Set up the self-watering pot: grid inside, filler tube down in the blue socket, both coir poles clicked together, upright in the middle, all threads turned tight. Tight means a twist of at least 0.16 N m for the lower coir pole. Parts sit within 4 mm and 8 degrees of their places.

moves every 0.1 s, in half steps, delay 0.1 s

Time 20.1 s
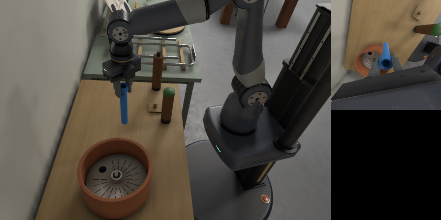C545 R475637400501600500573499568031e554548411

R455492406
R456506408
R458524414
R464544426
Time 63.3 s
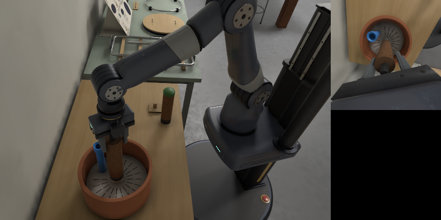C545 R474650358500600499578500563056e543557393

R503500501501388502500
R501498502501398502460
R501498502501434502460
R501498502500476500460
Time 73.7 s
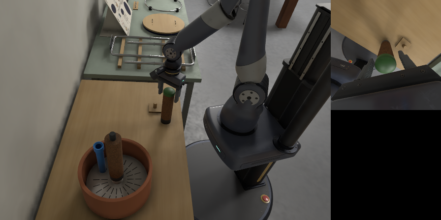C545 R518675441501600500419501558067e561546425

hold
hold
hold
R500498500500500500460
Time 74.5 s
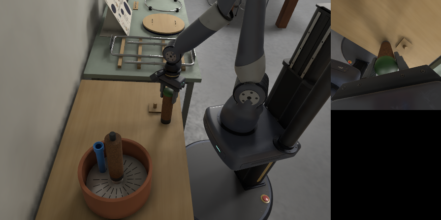C545 R518677441500600500419501558049e559547425

R501500502500500500490
R500496500500500500490
R499486498
R496470491
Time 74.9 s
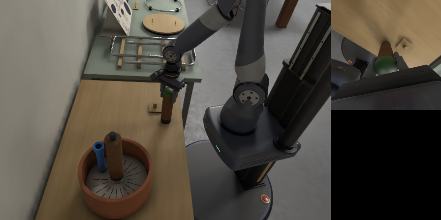C545 R518676441501600500419501558048e560547425

R489450479
R480434465
R475426452
R471422443
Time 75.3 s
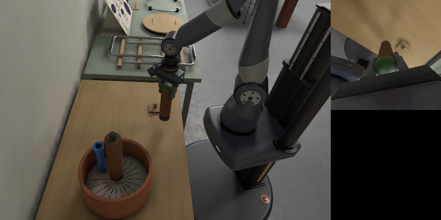C545 R515665435501600500419500558048e568544421

R466424436
R464424433
R464426433
R463428431498500501500
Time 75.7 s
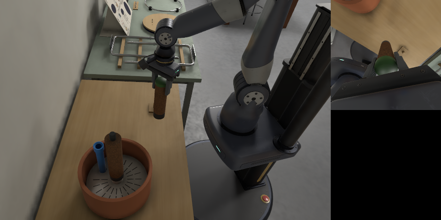C545 R507648422501600500419500558048e576543416

R463426429
R463426431
R464430433
R463428431
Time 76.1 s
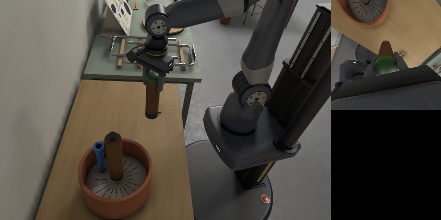C545 R499632407500600500419500558048e577543415

R464428433
R464428433
R463428431
R463428431
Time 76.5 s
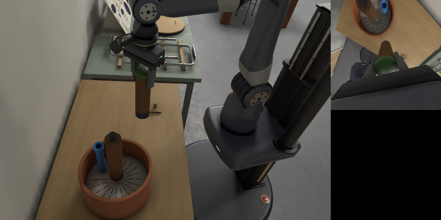C545 R491616392500600500419500558048e573543412

R463428431
R463432431
R463436429
R464444428
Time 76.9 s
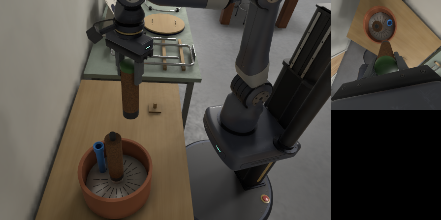C545 R483601376500600500419500558048e563546407

R466456432498500501500
R468474442
R476494454
R485512470
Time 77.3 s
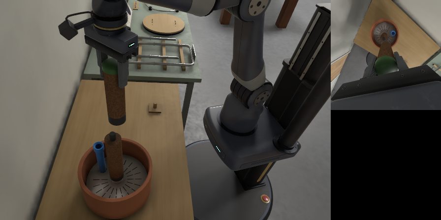C545 R476593362500600500419500558048e551551399

R491522484
R496522495
R500514500
R503506501
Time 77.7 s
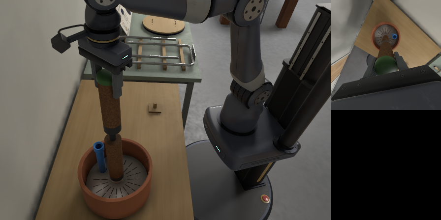C545 R474598359500600500419500558048e548553396

hold
hold
R501498502
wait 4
R502498504
hold
R503498503
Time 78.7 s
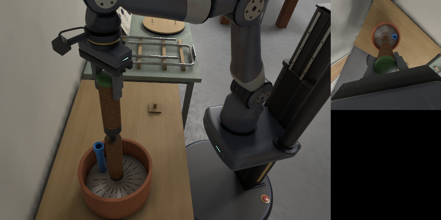C545 R474599359500600500419500558048e548553396

hold
hold
R501498502
R500502500
R499506498
